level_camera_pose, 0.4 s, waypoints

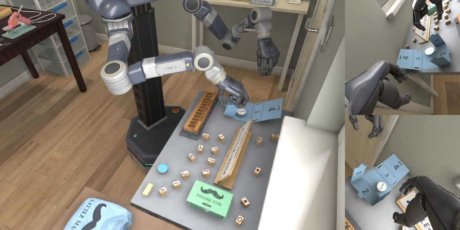R 189 665 752, 0 100 -1, 99 0 -12, 53, tips 15 13 124, 24 81 125, 6 81 125, -10 40 64, -22 40 58. L 361 665 960, 1 100 -9, -16 9 98, 34, tips 15 -22 124, 24 -71 126, 6 -71 125, -10 -41 65, -21 -39 59. Base. Camera 779, -4 69 72, 100 6 0
R547666438500600499599500488053t500500500i500500500m500500500r500500500l500500500 L590666490501600491484509598034t500500500i500500500m500500500r500500500l500500500 B500500500

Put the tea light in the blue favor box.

R517667413499600500599500485053r500500501l500500502 Lm500501500
